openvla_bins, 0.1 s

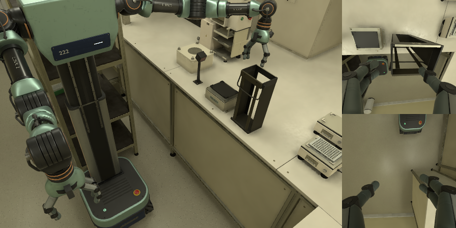R -255 245 699, 0 74 67, 84 -36 41, 86, tips 0 -52 146, 12 52 147, -12 52 147. L 399 -259 1243, -9 84 53, 51 49 -71, 85, tips 0 51 146, 12 -51 146, -12 -51 146. Camera 1008, 0 -75 -67

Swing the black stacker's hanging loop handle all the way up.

128 128 128 128 128 128 167 128 129 127 128 128 128 128 128 128 128 127 132 129 126 128 160 128 131 128 128 129 128 128 129 128
